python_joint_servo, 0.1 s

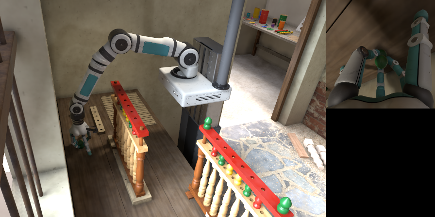R joints 6 71 81 0 28 -7, 633 -56 19, 0 0 -100, 100 1 0, 20, tips 0 -16 146, 100 -33 140, 11 16 147, -11 15 146, -101 -33 139. Torso joints 866. Base. Camera 712 1169 1004, -36 -77 -52, -92 38 7
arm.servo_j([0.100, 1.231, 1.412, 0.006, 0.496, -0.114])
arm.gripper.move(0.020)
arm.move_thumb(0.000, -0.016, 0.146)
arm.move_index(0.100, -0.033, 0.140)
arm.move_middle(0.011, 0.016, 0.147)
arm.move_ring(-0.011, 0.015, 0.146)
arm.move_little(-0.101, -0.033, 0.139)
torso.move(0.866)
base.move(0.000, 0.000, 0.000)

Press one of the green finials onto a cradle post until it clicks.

arm.servo_j([0.096, 1.194, 1.440, -0.014, 0.503, -0.092])
arm.gripper.move(0.005)
arm.move_thumb(0.000, 0.012, 0.125)
arm.move_index(0.099, -0.033, 0.140)
arm.move_middle(-0.006, -0.009, 0.126)
arm.move_ring(0.006, -0.008, 0.127)
arm.move_little(-0.100, -0.033, 0.140)
